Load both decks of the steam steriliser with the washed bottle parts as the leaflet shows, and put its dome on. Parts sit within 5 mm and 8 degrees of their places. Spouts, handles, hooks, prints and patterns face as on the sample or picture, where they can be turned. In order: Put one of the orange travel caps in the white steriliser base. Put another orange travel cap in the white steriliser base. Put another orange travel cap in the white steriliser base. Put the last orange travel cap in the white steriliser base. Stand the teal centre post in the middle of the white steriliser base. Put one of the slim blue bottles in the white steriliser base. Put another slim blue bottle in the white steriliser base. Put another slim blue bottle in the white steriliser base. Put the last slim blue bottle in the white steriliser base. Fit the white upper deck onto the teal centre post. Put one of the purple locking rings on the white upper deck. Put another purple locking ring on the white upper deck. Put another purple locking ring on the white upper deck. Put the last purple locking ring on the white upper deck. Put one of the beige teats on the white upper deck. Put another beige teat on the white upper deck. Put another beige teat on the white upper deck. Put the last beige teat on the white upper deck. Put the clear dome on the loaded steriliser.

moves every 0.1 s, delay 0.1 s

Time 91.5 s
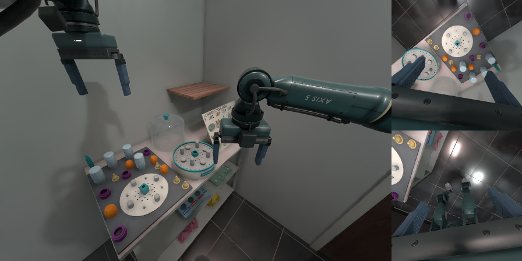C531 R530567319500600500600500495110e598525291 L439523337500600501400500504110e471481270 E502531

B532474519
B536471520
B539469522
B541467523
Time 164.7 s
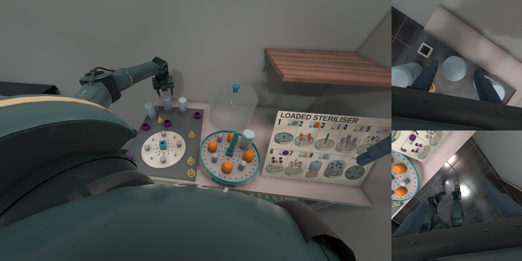C549 R599561273500600500580500440110e625522205 L453615426492594534597500524065e429552339 E536549

L500524500
L501522500
L500514500
L500507499
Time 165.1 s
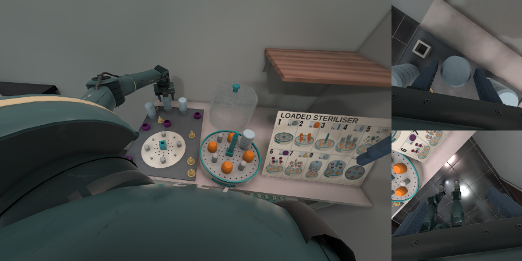C549 R599561273500600500580500440110e625522205 L453624426492594534597500524065e431556339 E536549

hold
hold
hold
L500500500500500500481
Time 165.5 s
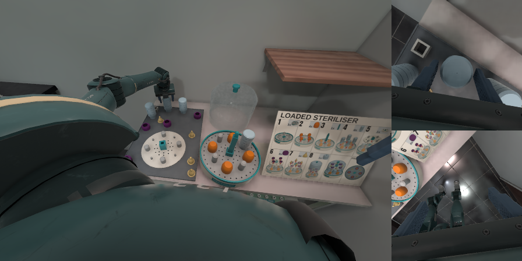C549 R599561273500600500580500440110e625522205 L453625426492594534597500524065e431557339 E536549

hold
hold
hold
hold
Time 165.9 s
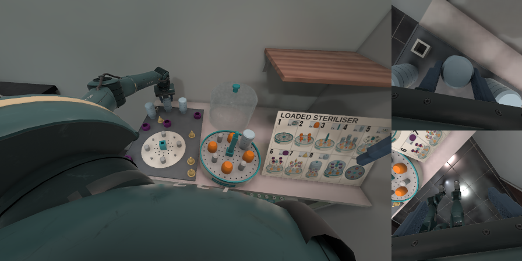C549 R599561273500600500580500440110e625522205 L453625426492594534597500524051e431557339 E536549

hold
L500495500
L500487500
L503478491
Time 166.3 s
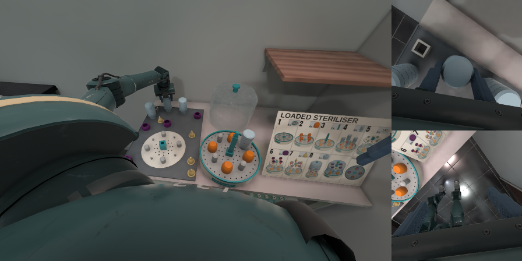C549 R599561273500600500580500440110e625522205 L453623426492594534597500524050e431556339 E536549

L508473475499501500500e471482491
L510473462499504500500
L513478453499506500500
L514483449499508500500
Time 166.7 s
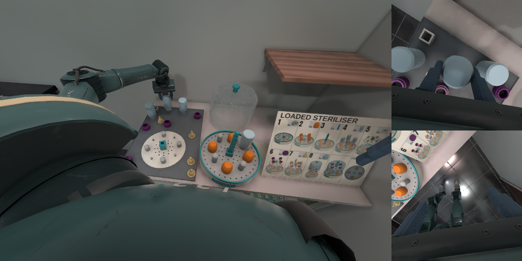C549 R599561273500600500580500440110e625522205 L456612414493593535598500520050e420550335 E536549

L515484448499510500500
L516484448499511500500
L516484447499512499500
L517484449499513499500
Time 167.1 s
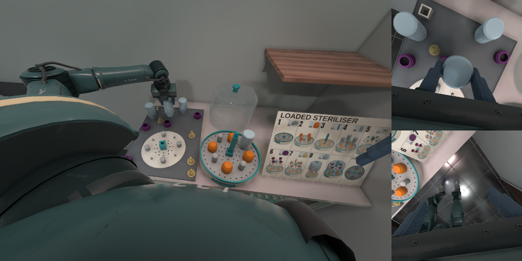C549 R599561273500600500580500440110e625522205 L463605392498593536600500505050e407544327 E536549

L519483449499513500500
L522483450499513500500
L525483452499513500500
L528483454499513500500
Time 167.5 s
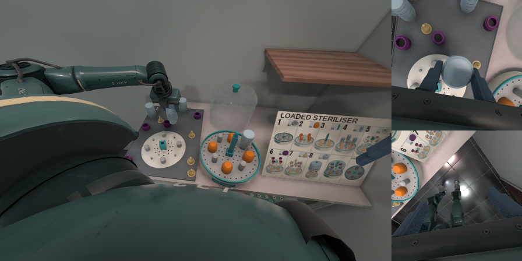C549 R599561273500600500580500440110e625522205 L472598370505593535599500486050e401540322 E536549

L532482455500513500500
L535482458500513500500
L537482461499513500500
L539483464499513500500e532507525
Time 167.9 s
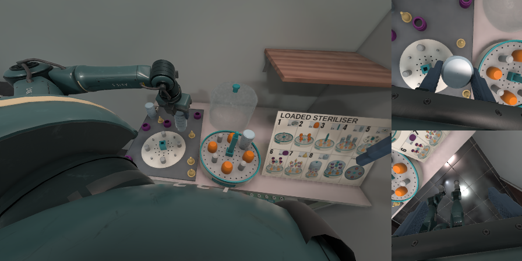C549 R599561273500600500580500440110e625522205 L486590351511593534594500467050e404541325 E536549

L542483466500512499500
L544483469500512499500
L547483471499513500500
L548484474500513500500
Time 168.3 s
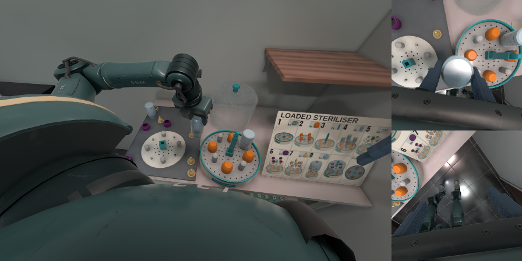C549 R599561273500600500580500440110e625522205 L505582336518593531586500450050e420544336 E536549

L549485475500513500500
L549489475500512500500e560496513
L549493475500510499500e559497507
L549500476500509499500e556502502
